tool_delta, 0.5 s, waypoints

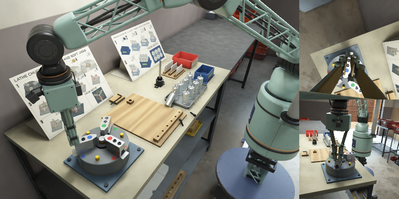R -264 546 531, 0 100 0, -47 0 88, 10. Base. Camera 701, 0 58 81, 100 -1 0

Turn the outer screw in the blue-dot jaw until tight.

R500501502500500524490 B500500500
